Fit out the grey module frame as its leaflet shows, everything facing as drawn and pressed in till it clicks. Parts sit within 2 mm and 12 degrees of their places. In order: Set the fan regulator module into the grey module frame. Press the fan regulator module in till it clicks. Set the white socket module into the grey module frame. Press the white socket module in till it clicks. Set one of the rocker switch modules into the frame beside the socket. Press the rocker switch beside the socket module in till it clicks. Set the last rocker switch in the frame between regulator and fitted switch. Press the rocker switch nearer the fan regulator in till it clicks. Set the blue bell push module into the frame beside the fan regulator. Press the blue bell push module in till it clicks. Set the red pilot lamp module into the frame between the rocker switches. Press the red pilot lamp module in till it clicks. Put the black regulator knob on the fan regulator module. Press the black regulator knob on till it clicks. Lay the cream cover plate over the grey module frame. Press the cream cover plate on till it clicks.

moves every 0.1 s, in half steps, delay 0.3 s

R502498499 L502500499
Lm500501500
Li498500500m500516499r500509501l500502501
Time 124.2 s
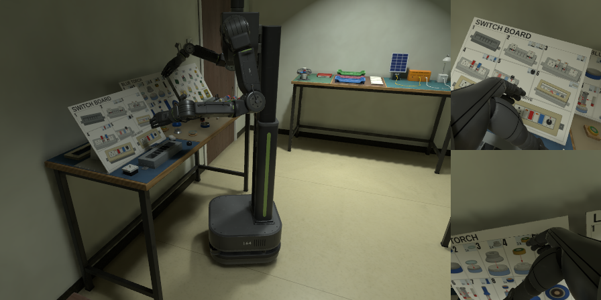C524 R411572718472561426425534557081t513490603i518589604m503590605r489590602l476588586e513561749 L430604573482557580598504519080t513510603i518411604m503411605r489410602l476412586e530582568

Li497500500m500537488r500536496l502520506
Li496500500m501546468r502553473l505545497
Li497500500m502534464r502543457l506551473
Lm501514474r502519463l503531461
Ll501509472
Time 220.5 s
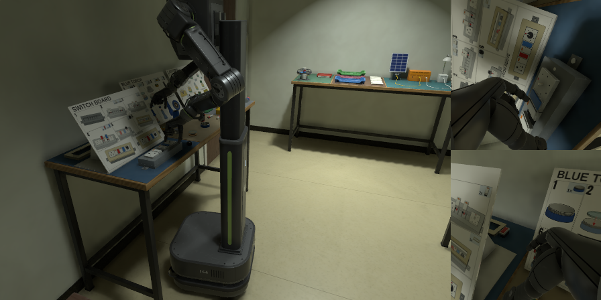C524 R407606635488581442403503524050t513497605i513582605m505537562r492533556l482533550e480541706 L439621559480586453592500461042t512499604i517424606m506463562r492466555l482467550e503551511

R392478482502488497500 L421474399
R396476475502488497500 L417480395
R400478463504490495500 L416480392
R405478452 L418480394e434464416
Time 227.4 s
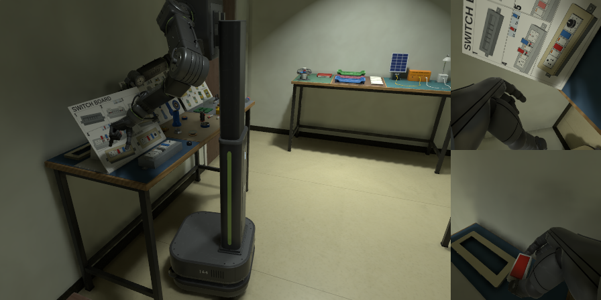C524 R362603620499582443401508513027t513511604i512564605m505538553r492536547l482535543e438542691 L400608508480586453592500461043t512499604i513423605m506463562r492466555l482467550e475531473

R598512550499504504500e587492547
R599516546498506503500
R603518537498508503500
R605520528498510503500
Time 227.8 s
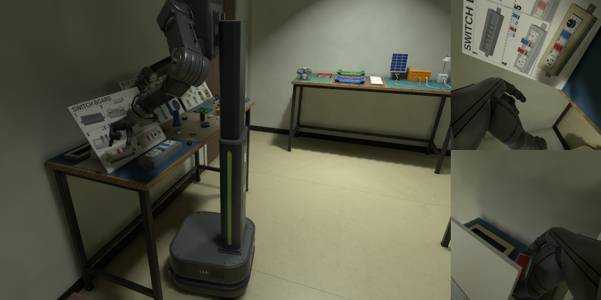C524 R376602626497583444401506513027t513511604i512564605m505538553r492536547l482535543e448541698 L400608508480586453592500461043t512499604i513423605m506463562r492466555l482467550e475531473

R607522519498510503500
R608522508496512505500
R609522493495512504500t500520496
R609522480495514504500
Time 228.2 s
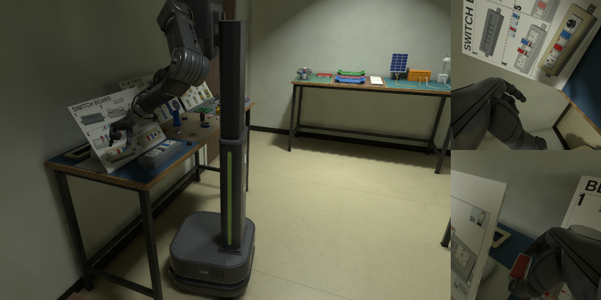C524 R395605632492582444402504519027t513511604i512564605m505538553r492536547l482535543e468541705 L400608508480586453592500461043t512499604i513423605m506463562r492466555l482467550e475531473

R607522464495514504500e588524474
R607524446496516505500e585532462
R605526430496516505500
R602526414495516504500
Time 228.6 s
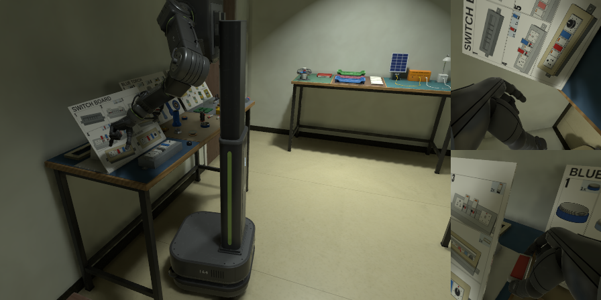C524 R412609630486580442404502526027t512511604i512564605m505538553r492536547l482535543e485544703 L400607508480586453592500461043t512499604i513423605m506463562r492466555l482467550e475531473

R586524402495516504500
R564522391496512505500
R536518381498508503500e533564399
R511516372e506566394
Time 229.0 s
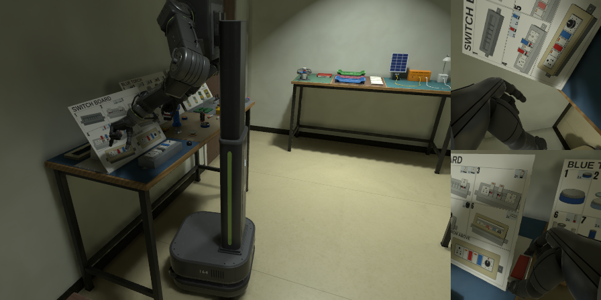C524 R429613617479579442406501535027t512511604i512564605m505538553r492536547l482535543e499551693 L400607508480586453592500461043t512499604i513423605m506463562r492466555l482467550e475531473

R492512367e487566389
R483510365e479562383
R480510363t503520496e477554379
R480510363e473544375
